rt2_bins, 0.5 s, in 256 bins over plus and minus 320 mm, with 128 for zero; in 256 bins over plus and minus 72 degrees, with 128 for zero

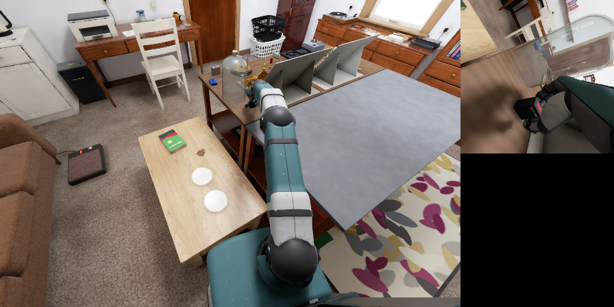R 862 -186 44, 23 -39 -89, 96 24 14, 38, tips 15 20 125, 21 73 125, 4 74 125. Base. Head -13 51. Camera 15 156 652, 62 -14 -77, -23 -97 0

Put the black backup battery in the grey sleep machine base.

0 128 128 128 128 128 128 201 128 132 128 128 124 128 128 124 128 128 128 128 128 128
